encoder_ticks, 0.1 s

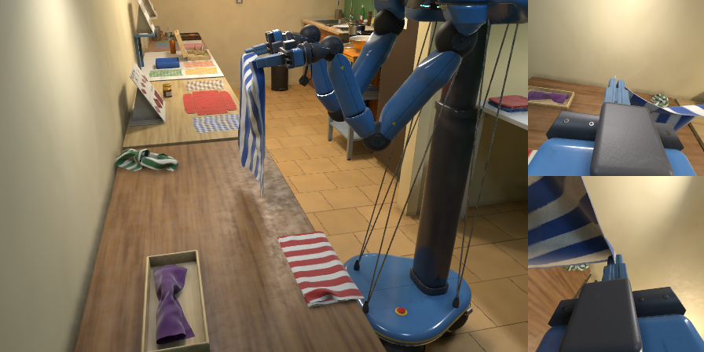R joints -14 28 132 -14 -83 -85, 632 -130 1286, 98 0 -21, 21 0 98, 2. L joints -19 27 130 -19 -76 8, 637 97 1293, 99 -1 -14, -1 -100 0, 3. Torso joints 688. Base. Camera 885 1405 1540, -17 -89 -42, -98 20 -2
1885,2362,3552,1888,1109,1082,2,1831,2356,3526,1831,1182,2136,3,688,0,0,2048

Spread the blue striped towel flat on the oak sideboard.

1888,2361,3552,1891,1111,1081,0,1829,2356,3525,1829,1183,2135,0,688,-37,28,2048
